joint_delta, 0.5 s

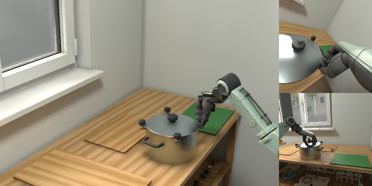R joints -3 -12 139 -21 -89 33, 471 -35 938, 14 2 -99, 82 -57 10, 22, tips 18 35 148, 31 77 150, 8 77 149, -13 50 69. Torso joints 665. Base. Camera -448 1210 1662, 67 -64 -37, -68 -73 2

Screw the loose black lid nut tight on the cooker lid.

R361581416245296890485t502510498i499494498m500496499r500501499 B500500500
